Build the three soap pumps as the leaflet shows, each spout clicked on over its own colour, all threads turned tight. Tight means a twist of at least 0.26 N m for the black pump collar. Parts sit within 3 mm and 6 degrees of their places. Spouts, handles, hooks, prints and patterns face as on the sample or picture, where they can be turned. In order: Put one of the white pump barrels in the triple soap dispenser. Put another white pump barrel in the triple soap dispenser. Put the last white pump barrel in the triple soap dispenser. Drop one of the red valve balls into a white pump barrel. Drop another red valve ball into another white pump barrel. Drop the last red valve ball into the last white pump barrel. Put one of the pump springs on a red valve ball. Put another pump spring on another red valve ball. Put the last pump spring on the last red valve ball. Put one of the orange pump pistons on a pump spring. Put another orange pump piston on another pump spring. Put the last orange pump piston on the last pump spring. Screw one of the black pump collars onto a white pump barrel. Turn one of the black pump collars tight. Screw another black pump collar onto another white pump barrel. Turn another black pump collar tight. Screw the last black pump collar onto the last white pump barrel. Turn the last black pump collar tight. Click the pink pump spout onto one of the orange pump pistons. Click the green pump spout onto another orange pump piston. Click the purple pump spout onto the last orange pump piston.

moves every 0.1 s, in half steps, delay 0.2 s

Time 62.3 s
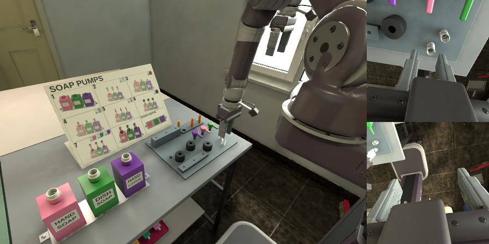C534 R594543442501600500573500568094e616437396 L549618400499600499574501567030e550494379

hold
hold
hold
hold
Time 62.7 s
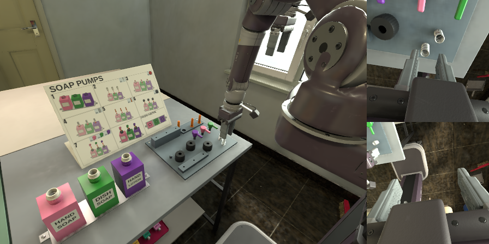C534 R594543442501600500573500568094e616437396 L549619401500600500574500567030e551495380

hold
L498500496
hold
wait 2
L497506495
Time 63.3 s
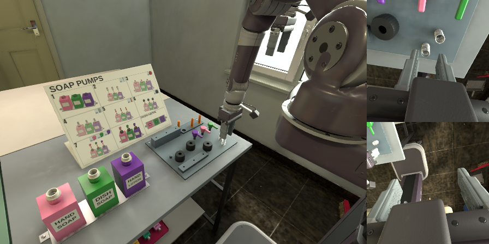C534 R594543442501600500573500568094e616437397 L549619401500600500574500567030e551495380

L495514493
L497518495
L498520496
L500518497
